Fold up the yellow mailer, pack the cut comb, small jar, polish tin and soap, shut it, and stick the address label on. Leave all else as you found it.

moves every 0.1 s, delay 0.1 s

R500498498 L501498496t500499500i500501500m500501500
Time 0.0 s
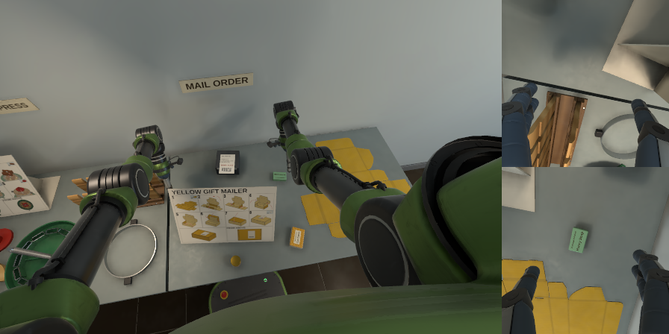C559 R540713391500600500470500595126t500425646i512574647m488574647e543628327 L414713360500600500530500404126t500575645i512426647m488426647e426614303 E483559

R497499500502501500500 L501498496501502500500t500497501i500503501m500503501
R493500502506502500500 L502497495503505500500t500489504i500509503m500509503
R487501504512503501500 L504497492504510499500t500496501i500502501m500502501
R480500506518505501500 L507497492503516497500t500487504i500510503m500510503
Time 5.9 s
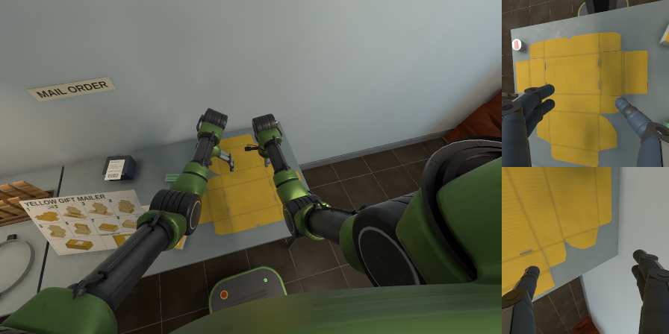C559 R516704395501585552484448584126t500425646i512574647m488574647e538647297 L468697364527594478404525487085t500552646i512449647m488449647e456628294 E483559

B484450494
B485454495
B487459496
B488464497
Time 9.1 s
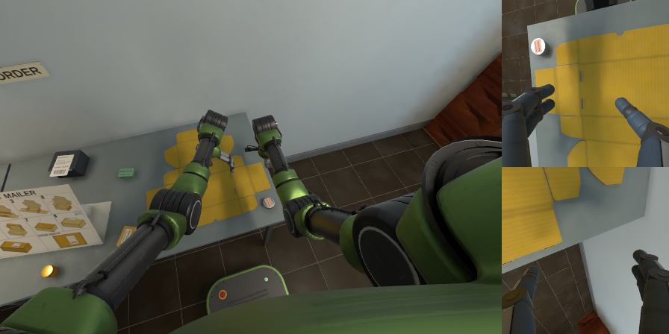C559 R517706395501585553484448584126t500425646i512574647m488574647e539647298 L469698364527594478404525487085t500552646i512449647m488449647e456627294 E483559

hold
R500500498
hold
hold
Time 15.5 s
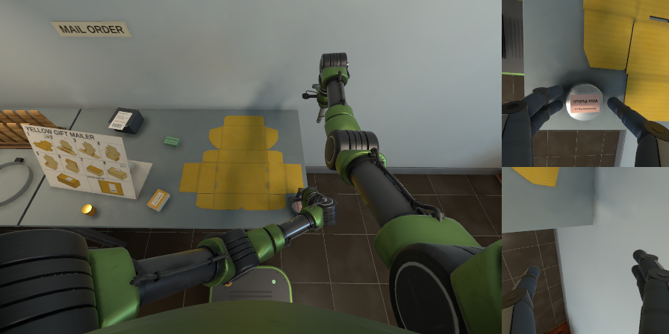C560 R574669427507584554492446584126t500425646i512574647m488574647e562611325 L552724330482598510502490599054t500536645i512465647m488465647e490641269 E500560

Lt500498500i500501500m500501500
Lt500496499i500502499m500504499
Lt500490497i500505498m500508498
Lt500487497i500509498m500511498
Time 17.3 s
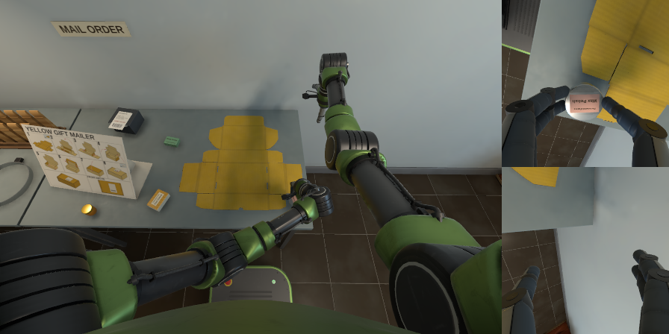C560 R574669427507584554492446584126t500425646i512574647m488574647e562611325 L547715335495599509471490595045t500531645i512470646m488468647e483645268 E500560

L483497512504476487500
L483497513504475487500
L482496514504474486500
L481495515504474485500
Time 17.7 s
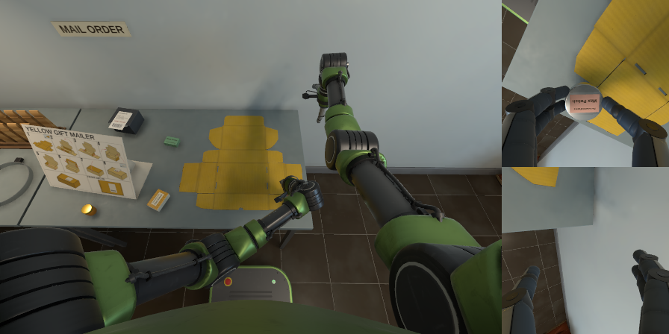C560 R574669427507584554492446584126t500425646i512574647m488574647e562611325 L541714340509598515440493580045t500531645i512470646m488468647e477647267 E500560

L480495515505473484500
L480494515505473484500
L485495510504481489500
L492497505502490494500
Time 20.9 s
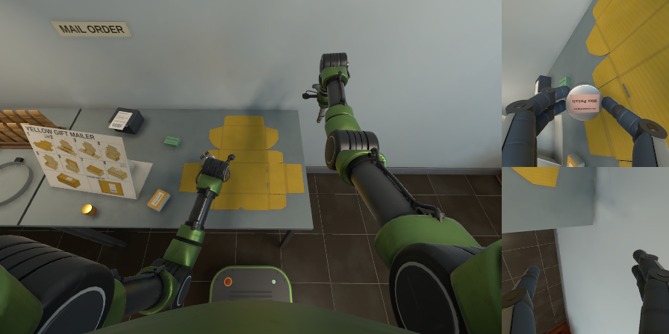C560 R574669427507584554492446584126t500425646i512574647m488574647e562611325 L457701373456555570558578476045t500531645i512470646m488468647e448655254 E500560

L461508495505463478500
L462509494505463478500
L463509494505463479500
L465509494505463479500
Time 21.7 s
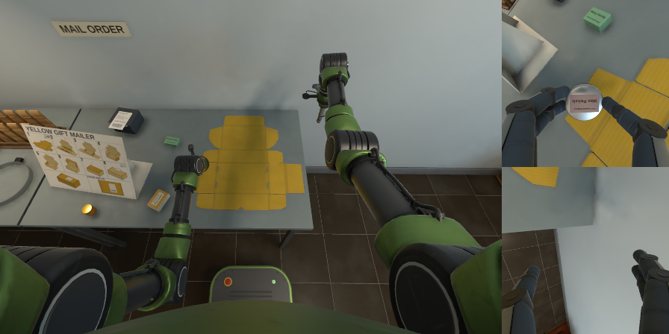C560 R574669427507584554492446584126t500425646i512574647m488574647e562611325 L429708368447580528577532555045t500531645i512470646m488468647e446655256 E500560

L470508497506465480500
L471507499506467481500
L472506500506469482500
L473505501507470483500
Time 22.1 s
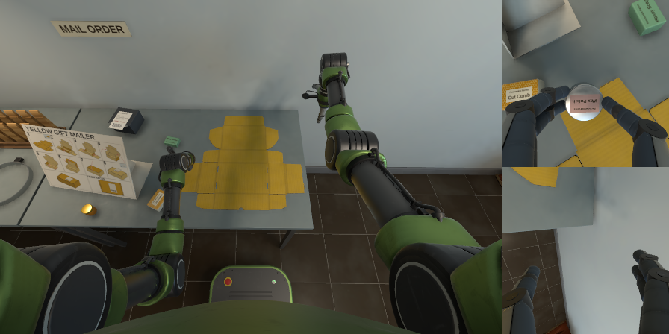C560 R574669427507584554492446584126t500425646i512574647m488574647e562611325 L420712368459590514553511584045t500531645i512470646m488468647e444654259 E500560

L473504502507471483500
L472504502507472484500
L472503502507473485500
L475507503506476487500
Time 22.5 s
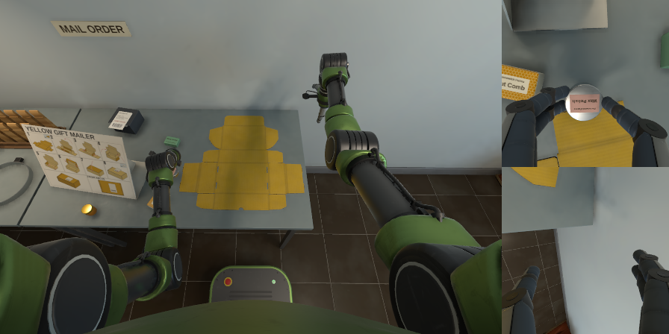C560 R574669427507584554492446584126t500425646i512574647m488574647e562611325 L411713369472596510526498597045t500531645i512470646m488468647e442654261 E500560

L479512503505480489500
L486520501504487493500
L493524500
L498521499501498499500
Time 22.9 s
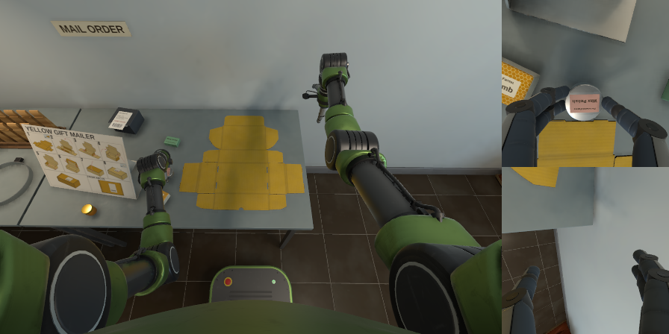C560 R574669427507584554492446584126t500425646i512574647m488574647e563611325 L405720370483598510502490599045t500531645i512470646m488468647e440653264 E500560

L500514499t500491498i500506498m500509498
L500507499t500497500i500502500m500503500
Lt500501500i500499500m500499500
Lt500502500i500498500m500498500
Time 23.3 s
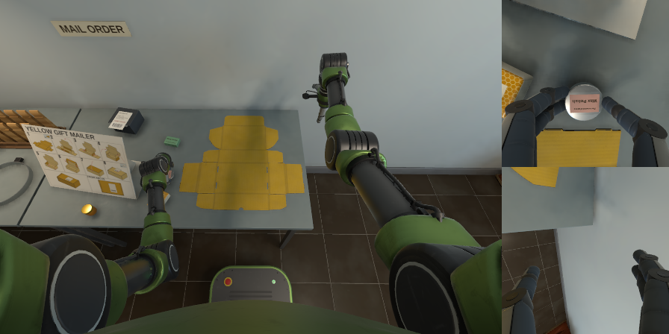C560 R574669427507584554492446584126t500425646i512574647m488574647e562611325 L405724370483598510502490599047t500532645i512470646m488467647e440653265 E500560

Lt500503500i500497500m500497500
Lt500504500i500496500m500496500
Lt500508500i500491500m500493500
Lm500495500
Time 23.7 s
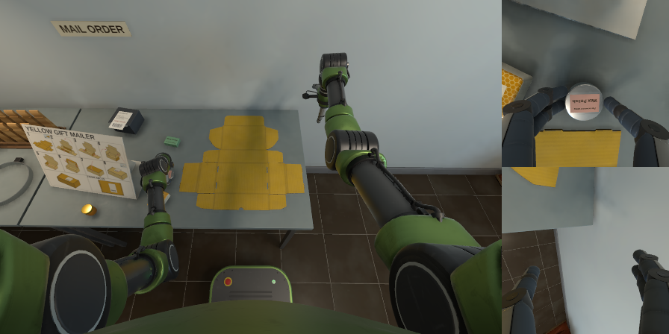C560 R574669427507584554492446584126t500425646i512574647m488574647e562611325 L405724370483598510502490599056t500537645i512465646m488462647e440653265 E500560

hold
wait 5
L501499499
hold
hold
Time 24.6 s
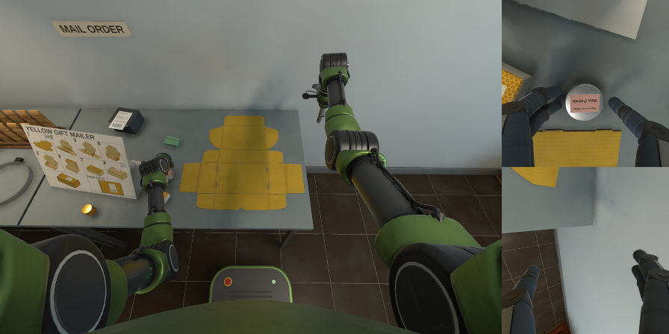C560 R574669427507584554492446584126t500425646i512574647m488574647e562611325 L405724370483598510502490599065t500542645i512460646m488460647e440653265 E500560

hold
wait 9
R495502493t500503500i500497500m500497500 L500492499
R490505486501502500500t500506503i500495502m500495502 L501483500
R480512475501504501500t500503500i500497500m500497500 L504470500499502500500
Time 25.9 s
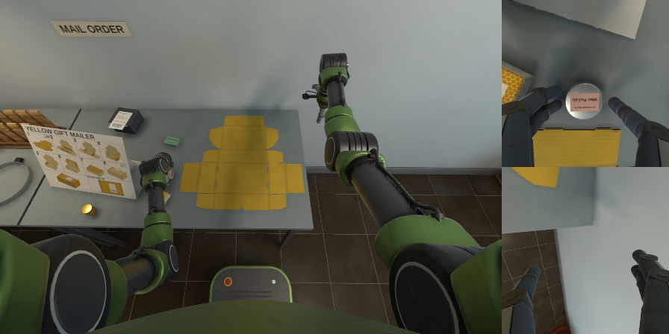C560 R573670426507584554492446584126t500427646i512572647m488572647e562611324 L405723370483598510502490599065t500542645i512460646m488460647e440653265 E500560

R473518467502505502500t500505501i500497501m500497501 L510463500498506501500
R466524459502505502500t500516503i500488503m500488503 L522463501495514501500
R463527454503505503500t500502499i500497499m500497499 L534470503493522502500
R461528452503504503500t500499498 L547479505491531503500
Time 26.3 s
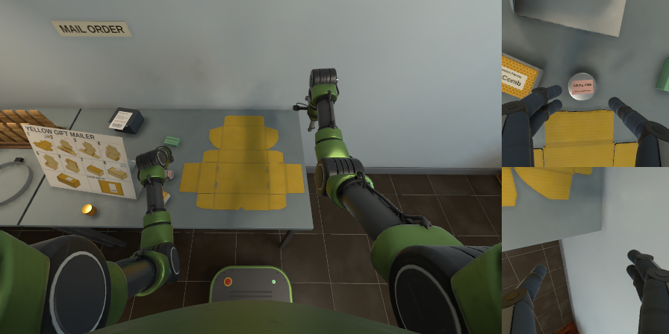C560 R564676415509583556498444583110t500438649i512564649m488564649e558625314 L410711370483598509512493599065t500542645i512460646m488460647e441653264 E500560

R461529451503503503500t500496497i500499498m500499498 L554485505490537503500
R460527451502502503500t500501499i500499499m500499499 L558489505491540503500
R460526450502501503500t500503499i500497499m500497499 L558491505493542502500
R460523450501501503500t500504499i500497499m500497499 L557491505496542501500
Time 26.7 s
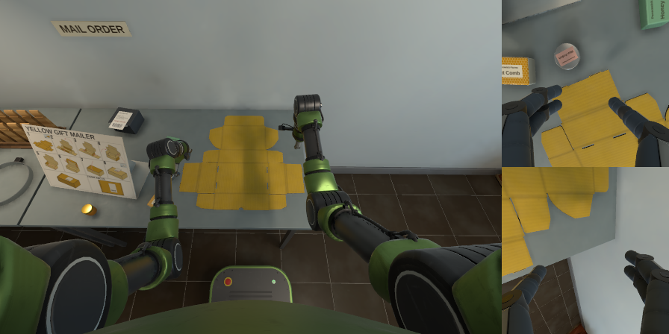C560 R548687396508581558504441581109t500436646i512562647m488562647e552642292 L431706372481598506558506581065t500542645i512460646m488460647e443652269 E500560

R460522449501500503500t500504500i500496500m500496500 L556491504498543499500
R460520448500500503500t500505500i500495500m500495500 L555492503499542498500
R460519447499500503500t500505500i500495500m500495500 L553492504501542497500t500502500i500498500m500498500
R460517447498499503500t500505500i500495500m500495500 L550492504503541497500
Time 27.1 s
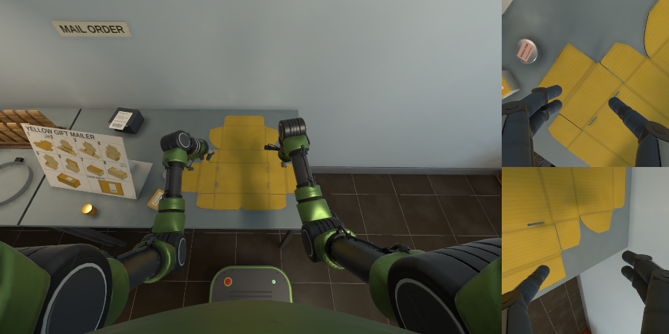C560 R535694381506581559506441580100t500441646i512558647m488558647e550648280 L448703374485598512588507547065t500542645i512460646m488460647e444651272 E500560

R461516446497499503500t500505500i500495500m500495500 L545493503504538496500t500504500i500496500m500496500
R462514445496498503500t500505500i500495500m500495500 L536494502503530496500
R462513444495498502500t500505500i500495500m500495500 L527496501502522496500t500504500i500496500m500496500
R463511444494498501500t500505500i500495500m500495500 L515497501501512498500t500504500i500496500m500496500
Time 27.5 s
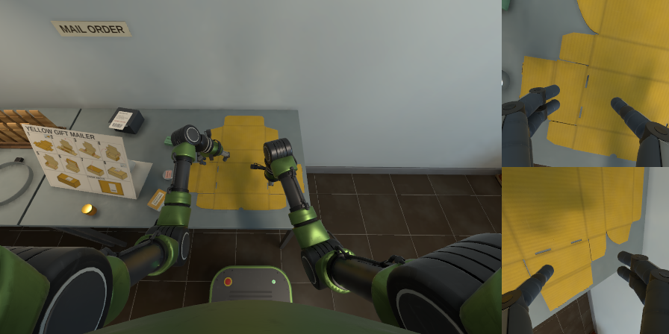C560 R520700360502583555506445583087t500447645i512551646m488551646e550653263 L464701376497598520600502503073t500546645i512456646m488456647e447650277 E500560

R464510444493498501500t500505500i500495500m500495500 L507498500501506499500i500496500m500496500
R468509445494497501500t500505500i500495500m500495500 Lt500505500i500495500m500495500
R471508447495497501500t500505499i500495499m500495499
R478506457497498501500t500505497i500495497m500495497 Lt500506500i500495500m500495500
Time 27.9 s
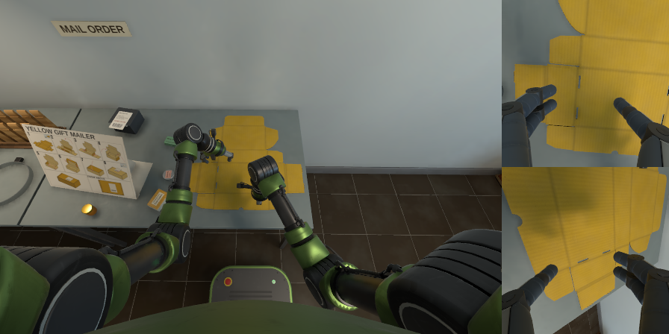C560 R509703343501587550505450587077t500453645i512546646m488546646e551654256 L466701376499598521600501498082t500550645i512451646m488451647e447649278 E500560

R484504469498498501500t500505495i500494494m500494494 Lt500503500
R492502483498499501500t500505493i500495493m500495493 Lt500505500i500494500m500494500
R497501492t500510499i500493500m500493500
Rt500502497i500499498m500499498
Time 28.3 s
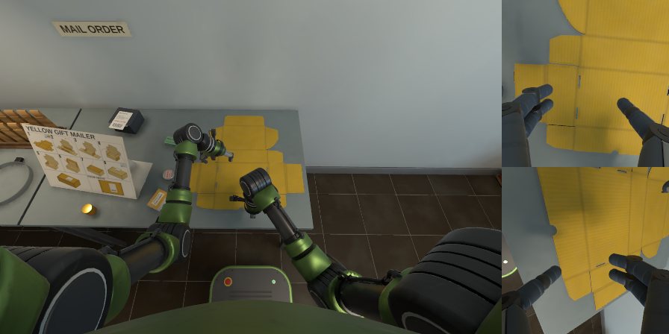C560 R504705333499588547504453588060t500461639i512538640m488538640e553655251 L466701376499598521600501498094t500556645i512445647m488445647e447649278 E500560

Rt500506499i500496499m500496499 Lt500504500i500496500m500496499
Rt500499496i500500496m500500496 L500499499
Rt500505498i500497499m500497499
Rt500514495i500490498m500490498 Lm500499500
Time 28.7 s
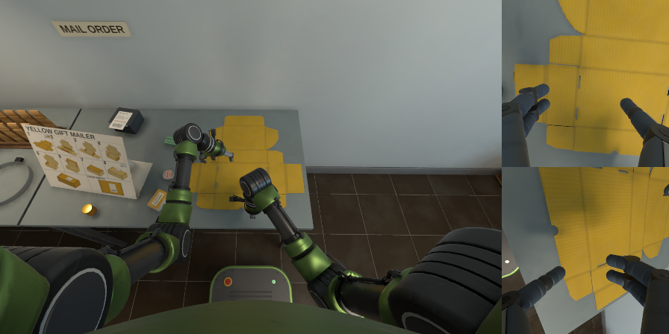C560 R504705332499588547504453588054t500465637i512535638m488535638e553655250 L466701376499598521600501498101t500559645i512442647m488441646e447649278 E500560

Rt500501499i500499499m500499499
Rt500505498i500495498m500495498
Rt500493500i500505500m500505500 Lt500503500i500497500m500497500
Rt500505497i500497499m500497499
Rt500496497i500503498m500503498
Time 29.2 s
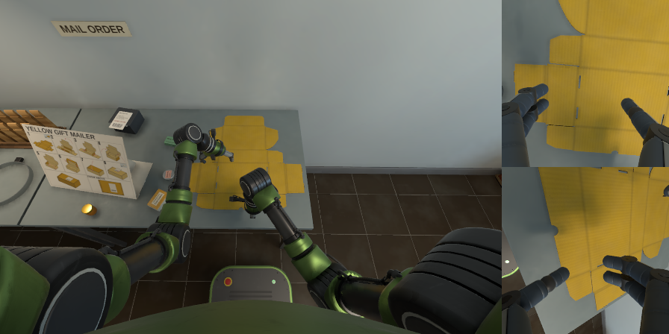C560 R504705333499588547504453588045t500469635i512532637m488532637e553655250 L466701376499598521600501498104t500561645i512440647m488440646e447649278 E500560

Rt500506497i500495498m500495498
Rt500495497i500503496m500503496
Rt500502498i500499499m500499499
Rt500495499i500503497m500503497
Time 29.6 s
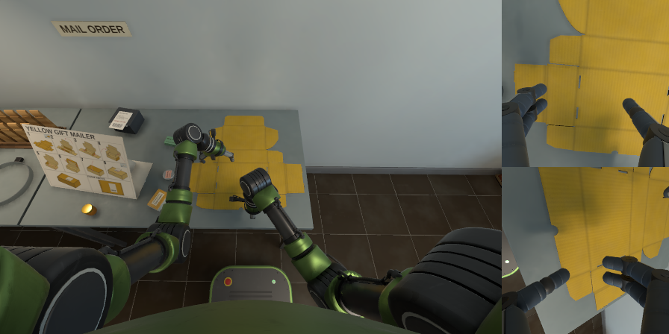C560 R504705333499588547504453588044t500470631i512531634m488531634e553655251 L466701376499598521600501498107t500562645i512439647m488438646e447649278 E500560

hold
Rt500499499i500499497m500499497 Lt500503500i500497500m500497500
Rt500503498i500501501m500501501
Rt500508497i500497501m500497501
Rt500502499i500500499m500500499
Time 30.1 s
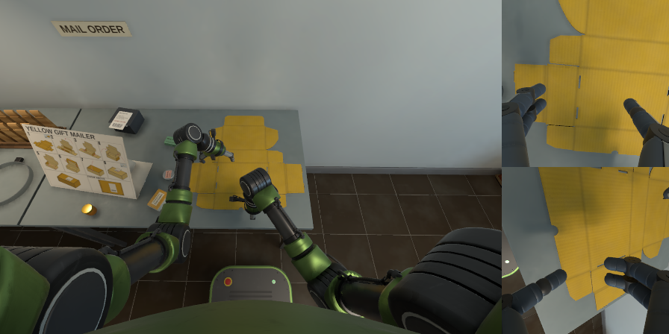C560 R504705333499588547504453588046t500469630i512531632m488531632e553655251 L466701376499598521600501498111t500565645i512437647m488436646e447649278 E500560

Rt500505498i500495497m500495497 Lt500503500i500497500m500497500
Rt500498501i500498498m500498498
hold
Li500499500
Lt500503500i500497500m500497500
hold
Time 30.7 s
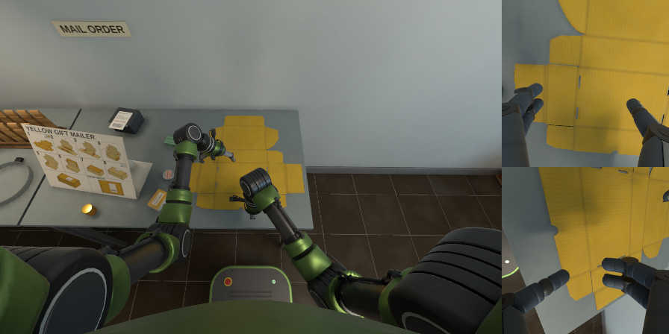C560 R504705333499588547504453588040t500471629i512528630m488528630e553655251 L466701376499598521600501498122t500570645i512431647m488431646e447649278 E500560

hold
hold
Lt500503500i500497500m500497500
hold
hold
hold
Lt500501500i500499500m500499500
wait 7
R501500500
hold
hold
hold
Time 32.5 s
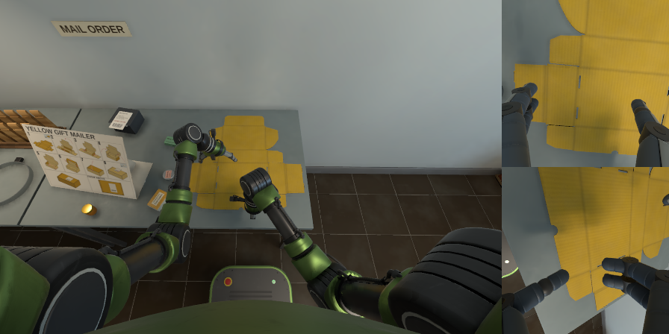C560 R504705333499588547504453588040t500471629i512528630m488528630e553655251 L466701376499598521600501498126t500575645i512426646m488426646e447649278 E500560

hold
Lt500505498i500495498m500496498
Lt500514493i500486493m500486493
Lt500522486i500477487m500477487
Lt500523484i500477485m500477485
Li500484488m500484488
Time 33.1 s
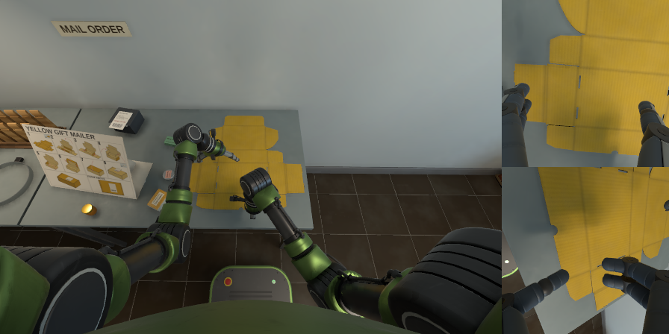C560 R504705333499588547504453588040t500471629i512528630m488528630e553655251 L466701376499598521600501498126t500587639i512414641m488414640e447649278 E500560

Lt500508493
hold
hold
R501507498 L501510499
